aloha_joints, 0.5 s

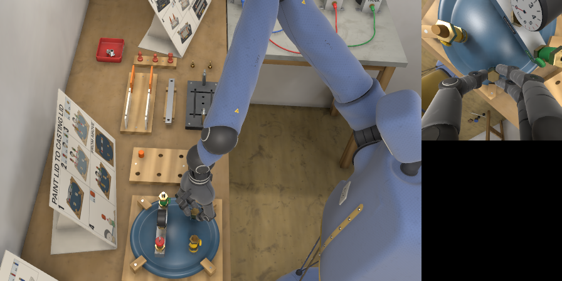R joints 136 13 -123 124 -48 26 -128, 569 33 81, 0 0 -100, 83 -56 0, 13, tips 0 -18 176, 15 18 178, -15 18 178. Torso joints 499. Base. Camera 467 826 1389, 6 -63 -77, -98 -19 7
[2.374, 0.226, -2.148, 2.170, -0.844, 0.449, -2.236, 0.09, 0.000, -0.018, 0.176, 0.015, 0.018, 0.178, -0.015, 0.018, 0.178, 0.499, 0.000, 0.000, 0.000]

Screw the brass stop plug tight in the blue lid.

[2.323, 0.251, -2.087, 2.161, -0.926, 0.438, -1.383, 0.00, 0.000, 0.010, 0.162, 0.015, -0.003, 0.169, -0.015, -0.003, 0.169, 0.499, 0.000, 0.000, 0.000]
